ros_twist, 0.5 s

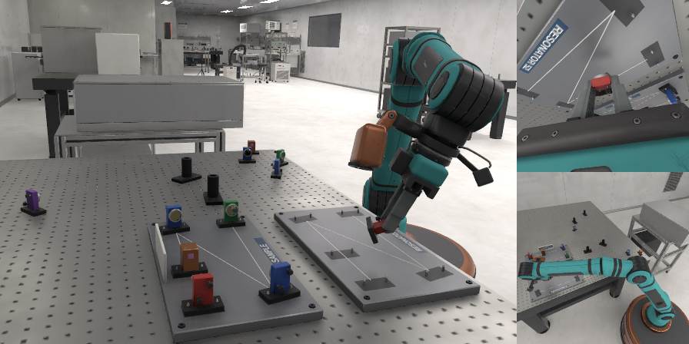R 691 644 82, 31 -25 -92, 62 79 0, 25. Base. Camera 1235 1165 354, -47 -84 -26, -88 48 3

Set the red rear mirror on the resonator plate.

twist: {linear: {x: -0.012, y: -0.025, z: 0.030}, angular: {x: 0.37, y: 0.56, z: 0.23}}
gripper: {position: 0.000}
cmd_vel: {linear: {x: 0.000, y: 0.000}, angular: {z: 0.000}}
